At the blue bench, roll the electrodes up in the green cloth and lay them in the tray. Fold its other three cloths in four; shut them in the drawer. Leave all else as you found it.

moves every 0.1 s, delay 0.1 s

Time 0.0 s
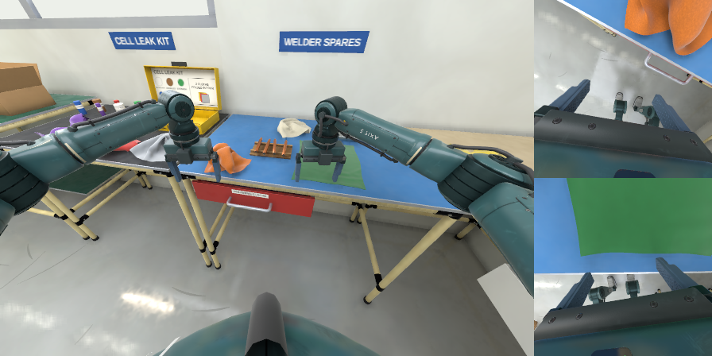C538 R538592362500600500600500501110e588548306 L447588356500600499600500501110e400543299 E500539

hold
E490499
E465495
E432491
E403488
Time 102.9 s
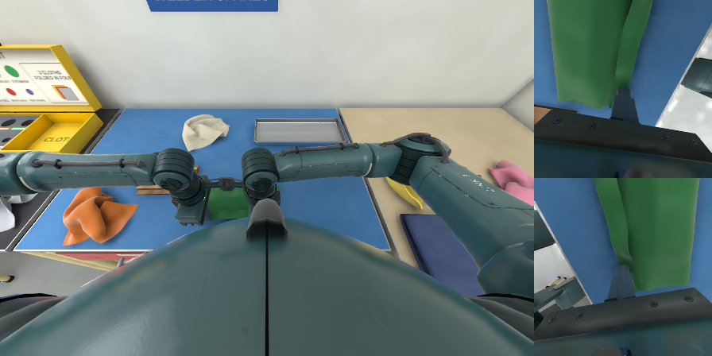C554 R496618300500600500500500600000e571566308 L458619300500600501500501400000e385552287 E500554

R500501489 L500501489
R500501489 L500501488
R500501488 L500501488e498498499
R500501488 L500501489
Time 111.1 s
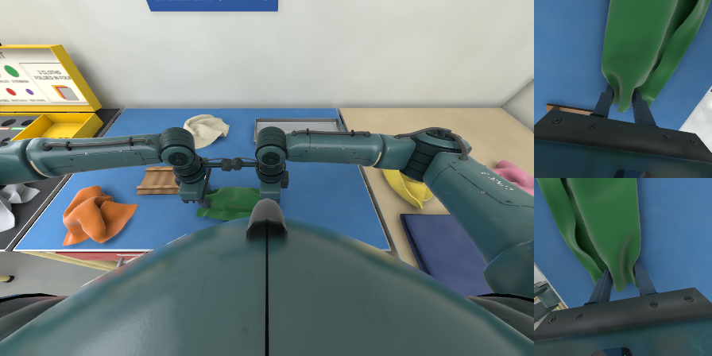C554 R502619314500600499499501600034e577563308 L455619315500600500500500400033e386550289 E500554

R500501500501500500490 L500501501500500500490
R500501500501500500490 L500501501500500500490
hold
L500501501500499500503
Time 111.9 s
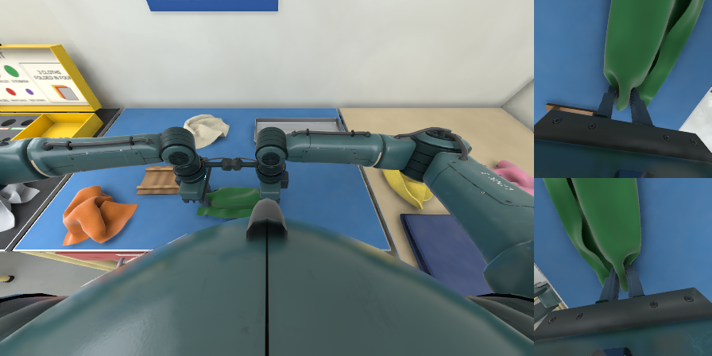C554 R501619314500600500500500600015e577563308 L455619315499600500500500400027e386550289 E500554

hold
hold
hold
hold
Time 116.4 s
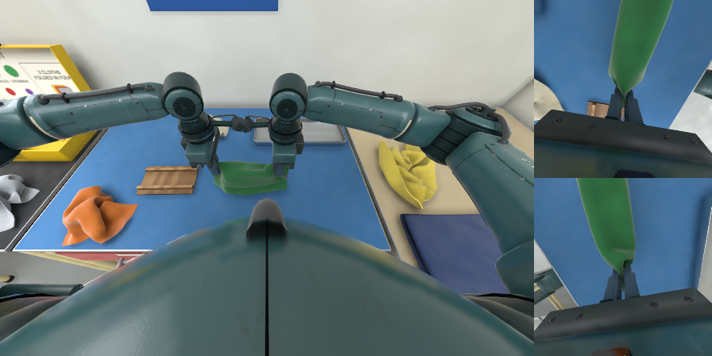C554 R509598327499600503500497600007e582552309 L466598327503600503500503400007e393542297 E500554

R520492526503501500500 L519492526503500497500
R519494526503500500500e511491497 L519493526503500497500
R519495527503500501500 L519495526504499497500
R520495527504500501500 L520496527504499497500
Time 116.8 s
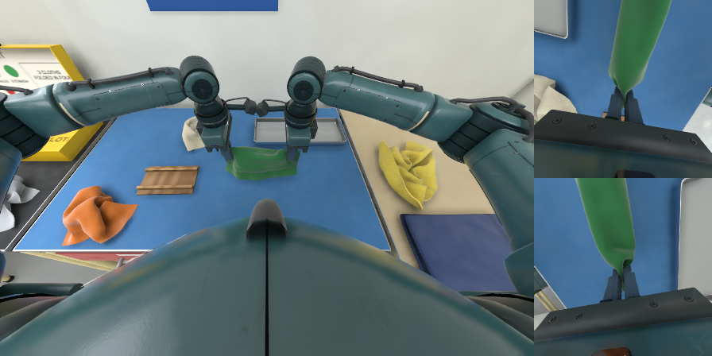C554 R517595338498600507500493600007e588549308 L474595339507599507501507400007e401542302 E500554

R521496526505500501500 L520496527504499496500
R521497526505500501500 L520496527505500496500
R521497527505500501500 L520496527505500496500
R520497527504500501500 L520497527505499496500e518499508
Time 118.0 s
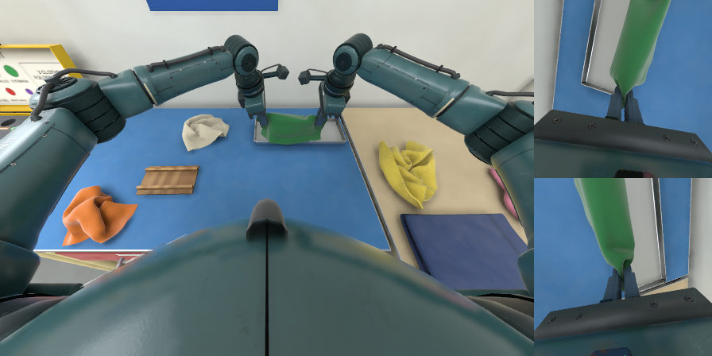C554 R542593375493596526502474597006e595547305 L499593376523594526507525403007e429543313 E500554

R513500535505501501500 L512499534506499496500
R511501535506500501500e488496507 L511501535506499497500
R511502535506500501500 L509502536506498497500
R509503532506501501500 L507503533506498497500
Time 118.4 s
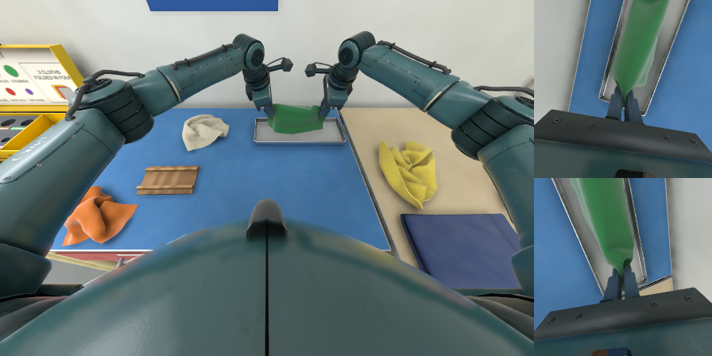C554 R547594389492595532502469595006e591546307 L503593389526591531509530405007e438544314 E500554

R505506527506501501500 L505506528506498497500
R502510520 L502511521
R501514514 L500514515
R500515508 L499514509
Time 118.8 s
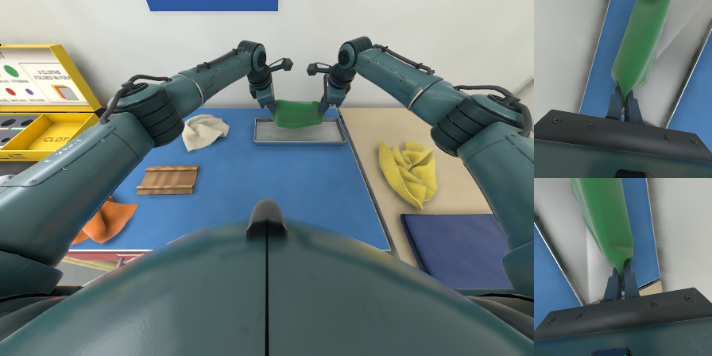C554 R549597399491593537503464593006e584547309 L505597399528589537511535407007e451545314 E500554

R500513504 L499512505
R500507502 L499507503
hold
hold
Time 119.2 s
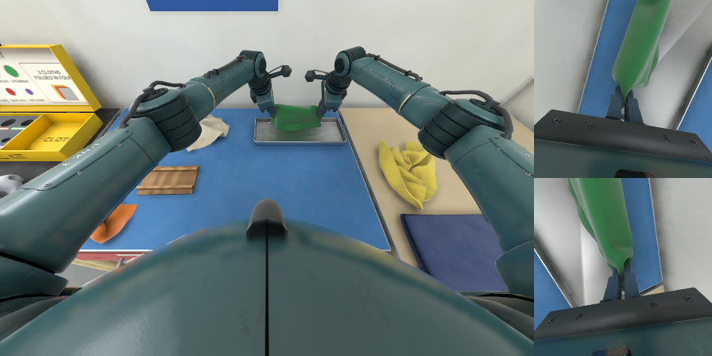C554 R548602401491593537503463593006e581550310 L505602401528588537512535407007e459547312 E500554

hold
hold
hold
hold
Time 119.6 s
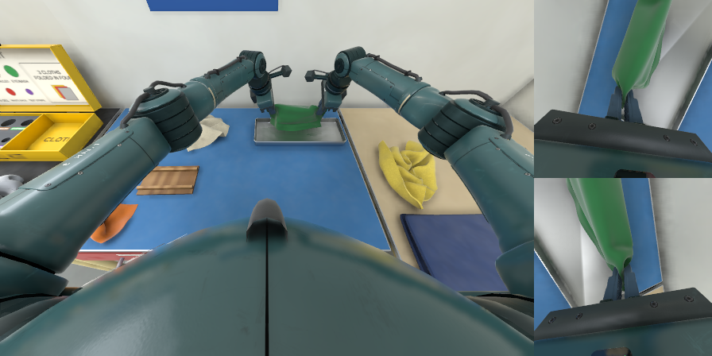C554 R548602401491592537503463593006e581550310 L505602401528588537512535407007e459547312 E500554

hold
hold
hold
hold
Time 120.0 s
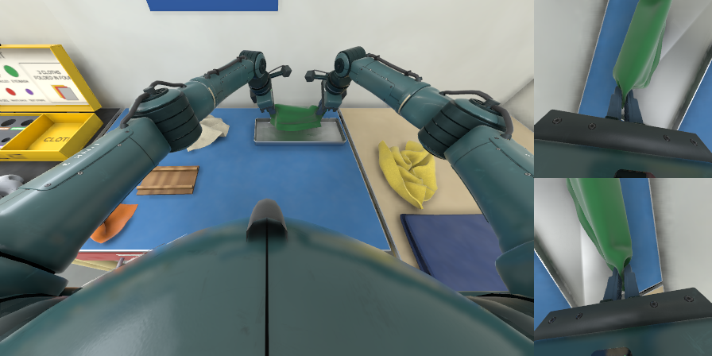C554 R548602401491592537503463593006e581550310 L505602401528588537512535407007e459547312 E500554

hold
hold
hold
hold
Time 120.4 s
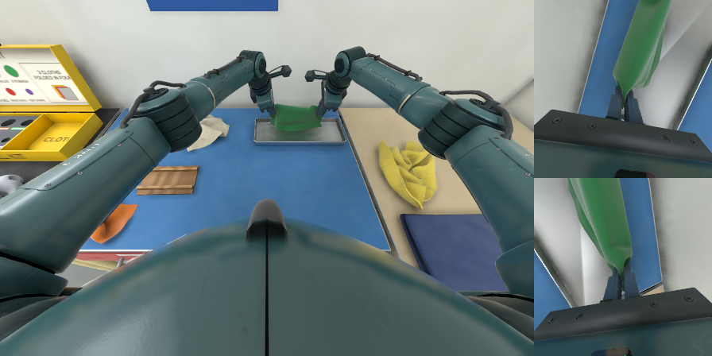C554 R548602401491592537503463593006e581550310 L505602402528588537512535407007e459547312 E500554

hold
hold
hold
hold
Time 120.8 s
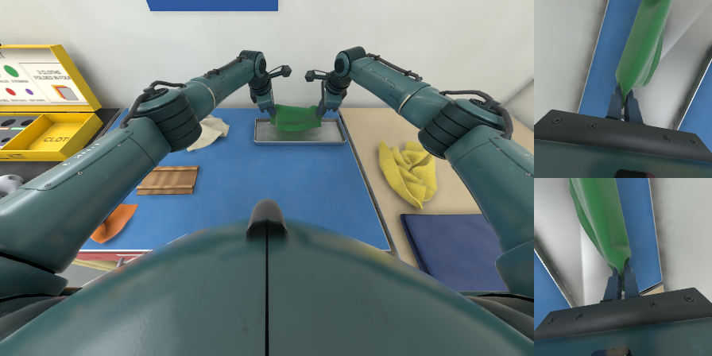C554 R548602401491592537503463593006e581550310 L505602402528588537512535407007e459547312 E500554

hold
hold
hold
hold
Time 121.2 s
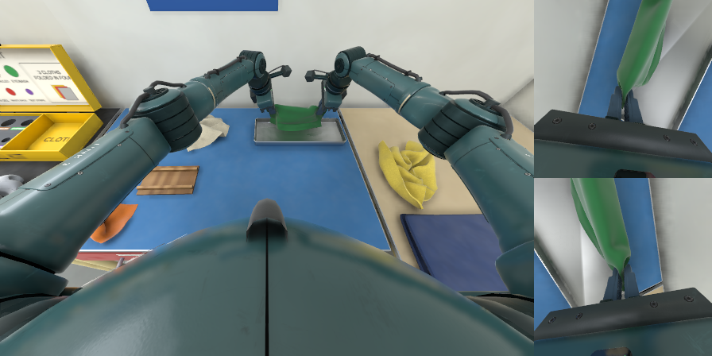C554 R548602401491592537503463593006e581550310 L505602402528588537512535407007e459547312 E500554

hold
hold
hold
hold
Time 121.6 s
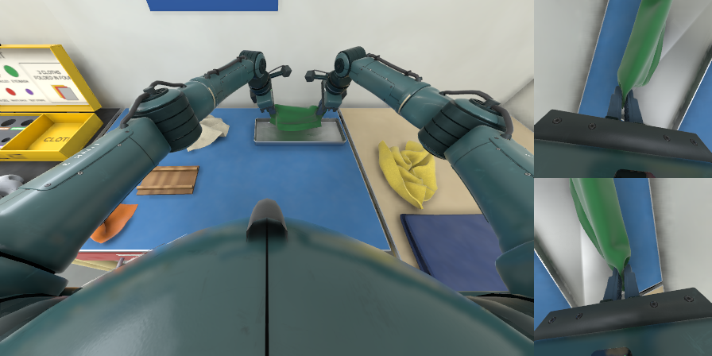C554 R548602401491592537503463593006e581550310 L505602402528588537512535407007e459547312 E500554

R500504499 L500504499
R500510498 L500510498
R500511495501500500500 L499511496501500500500
R501508493502500500500 L499508494502500500500
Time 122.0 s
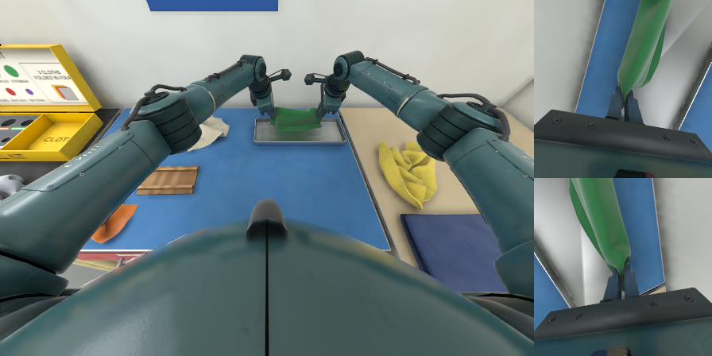C554 R548606400491592537503463593006e582551310 L505605400528588537511536407007e457549312 E500554

R500506489503500500500 L499506490503499501500
R500505487503501499500 L500505487503499501500e472504503
R500505486 L500504486
R500503488502500500500 L500504487501500501500
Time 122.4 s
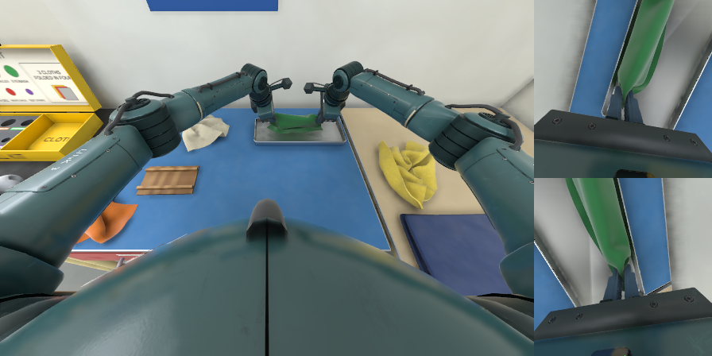C554 R548608396492591540504460591006e587554307 L505608396526587541512539409007e448551313 E500554

R500504487 L500503487502499501500
R501503487501500500500 L500503487
R500501492 L499501492
hold
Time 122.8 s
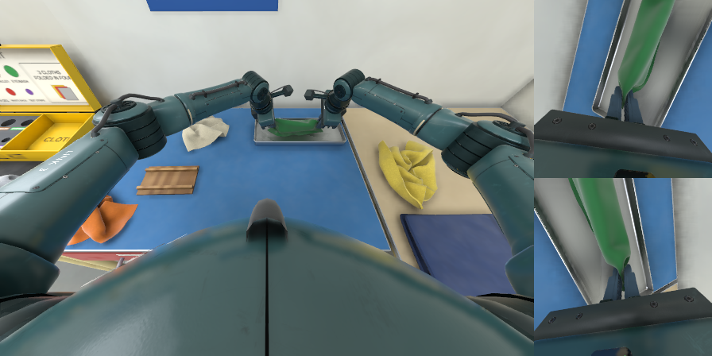C554 R548610391492590542504458591006e593555304 L505610391525587542512541409007e440552313 E500554

hold
R501499500
hold
hold
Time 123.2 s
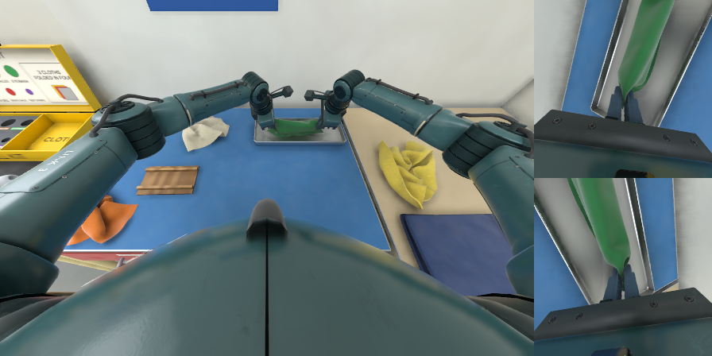C554 R548610391492591542504459591006e593555304 L505610391525587542512540409007e440552313 E500554

hold
L500499500
R500498500 L500498500
R500494501501500500500 L500494501501500500500
R500489502502500500500 L500489502502500499500
R500483504503500500500 L499483505503499498500
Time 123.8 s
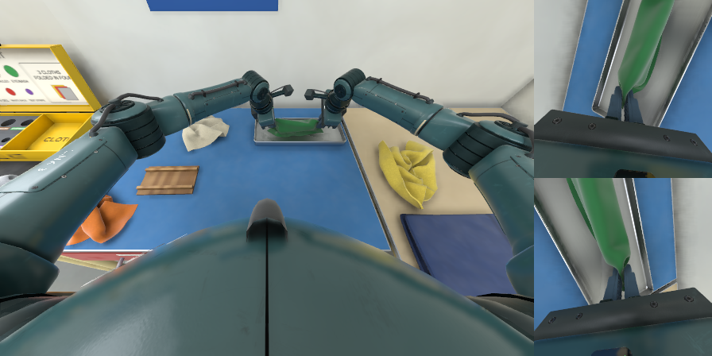C554 R548609391492590542503458591006e593555304 L505609391525587543512541410007e440552313 E500554

R500480507504501501500e502490502 L499480507503499498500
R500480510505501501500 L499480510504499498500
R501484511506500500500 L500483512506498498500
R500486514507500500500 L499486515508497498500
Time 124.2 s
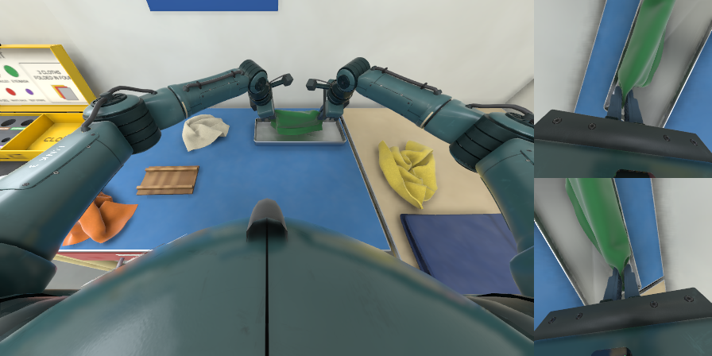C554 R548601394492588547504453588006e594552304 L505601395527584547514545412007e439549314 E500554

R499487518509501501500 L499487517509497498500
R499488520510502501500 L498488520509497498500
R499490521510501501500 L499490521509497498500
R499493522510501500500 L499493522509497498500
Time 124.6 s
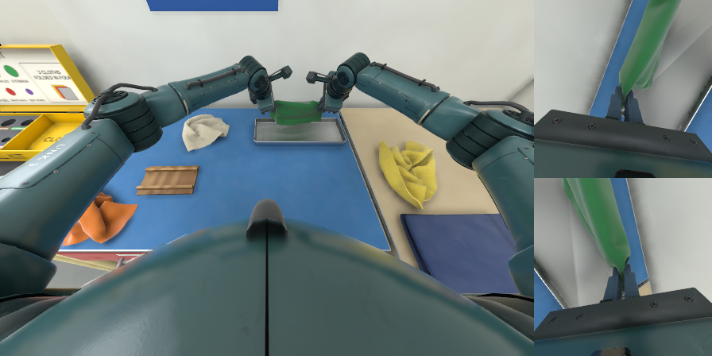C554 R548597402492581558506442581006e592551305 L504596403527577558519555419007e440548314 E500554

R499497523510501500500 L499496522509497499500
R499500523509501500500 L499499523509497499500
R499502523509501500500 L499503524509497500500
R499505520508501500500 L499506521508497500500
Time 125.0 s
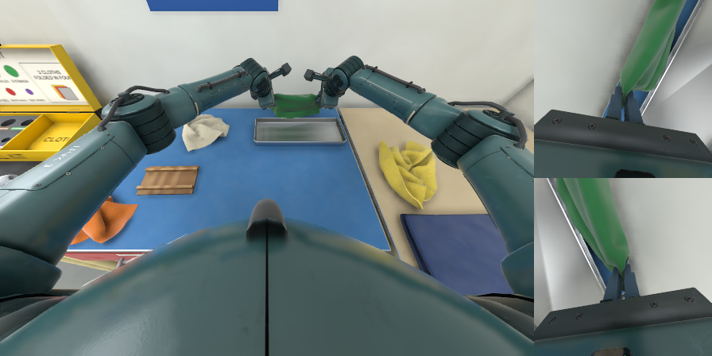C554 R548596412492573568507432573006e587552307 L504595412525569568523564427007e446549314 E500554

R500508516507501500500 L499507516507497500500
R501510510505501500500 L499510510505498500500
R500512505 L499513506
R500512501 L500512503
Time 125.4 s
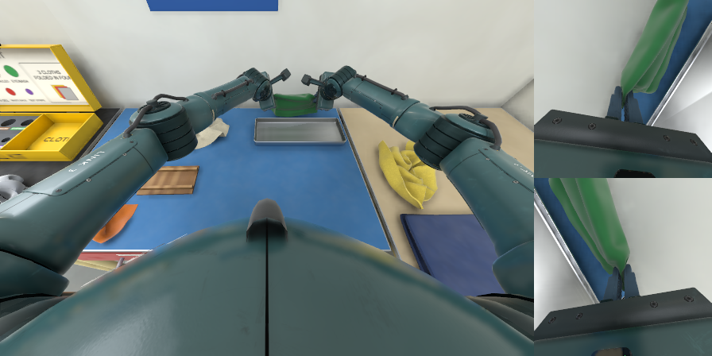C554 R547600418493567574508427567006e582555309 L503600418523563574525570433007e456552312 E500554

R500509500 L500508501
R501504500 L500504500
hold
hold
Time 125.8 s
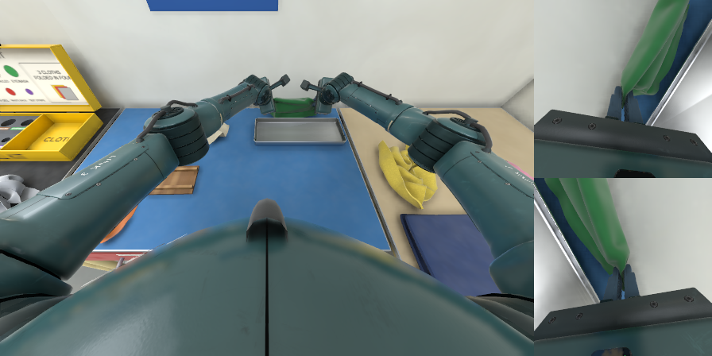C554 R547604419493567574508426567006e580557309 L503603419523563574525570433007e461553311 E500554

hold
hold
L500499500
hold
R500500498500500500500 L500499498
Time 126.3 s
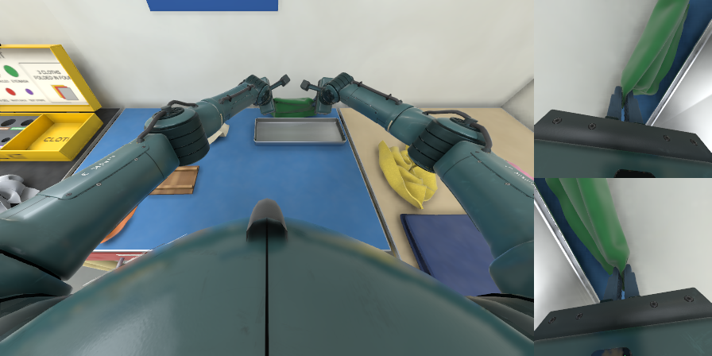C554 R547604419493567574508427567006e580557309 L503603419523563574525570433007e462553310 E500554

R500500494499500500500 L500500495499500500500
R501501490498500500500 L500501491498501499500
R501501486497499500500 L501501486497502499500e474498506
R501502483495499500500 L500502483496502500500
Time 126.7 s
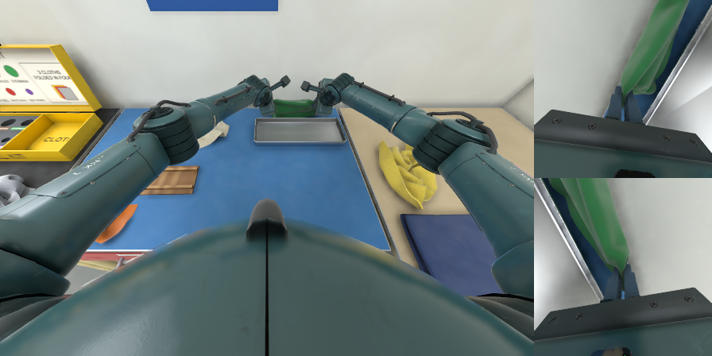C554 R547604416493569572508428569006e582557308 L504604416524565572525568431007e456554311 E500554

R501501482494500500500 L500501482494502501500
R501500483494500500500 L500500483494502501500
R501499483494499500500 L501498483494502500500
R501499483493499500500e510494498 L501499483493502501500
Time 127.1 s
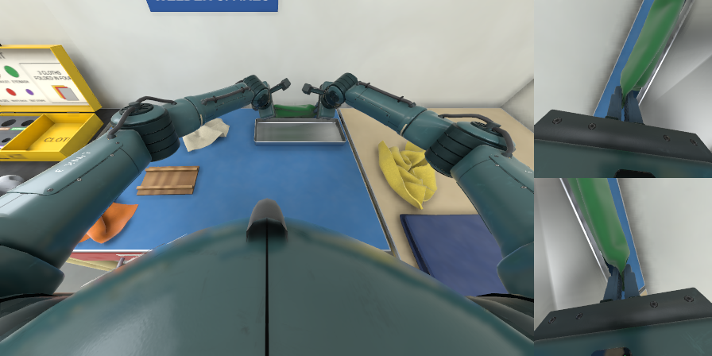C554 R548605408492575566507434575006e587557306 L504605409525571566522562425007e447553313 E500554

R501500484492499500500e507493499 L501500484493502501500
R501502485492499500500 L501502484492503501500
R501503485492499500500 L500503485492503501500
R501504486491499500500 L500504486492503501500
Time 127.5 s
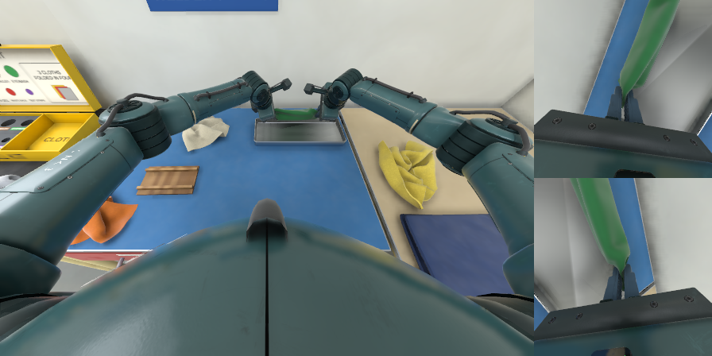C554 R548606402492582557505444582006e590555305 L504606402526578557518554418007e443552313 E500554

R501504488491499500500 L501505488492503501500
R500505489492499499500 L500506490492503501500
R500506491493500499500 L500506491493502501500
R500506493494500500500 L500505493494502501500
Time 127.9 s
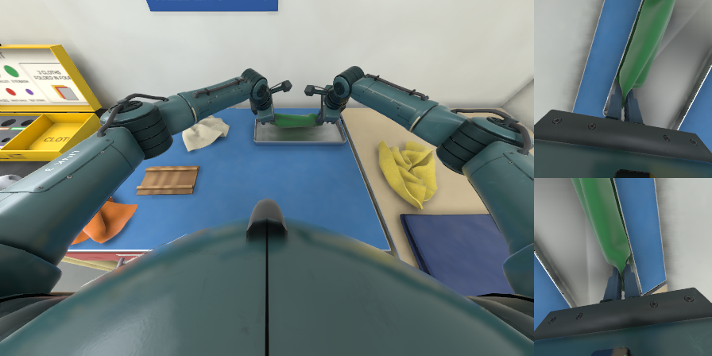C554 R548608397492588546504454589006e590554305 L505608397527585546514544411007e444552313 E500554

R500504496495500500500 L500504496496501501500
L500502498497501500500
R500500499499500500500
R500499499 L499498499500500500500
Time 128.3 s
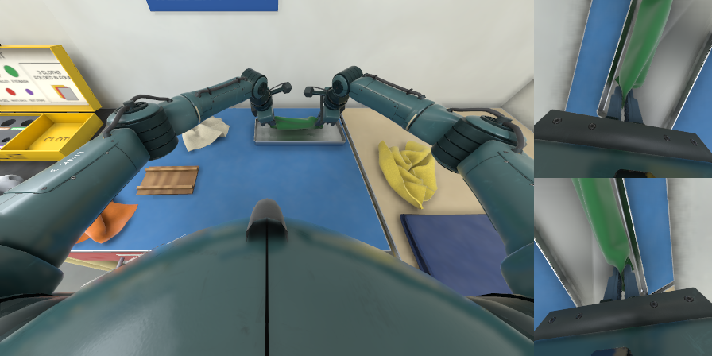C554 R549610395492591541504459591006e588554306 L505610396527587540512539409007e446553313 E500554

hold
hold
L500499500
hold
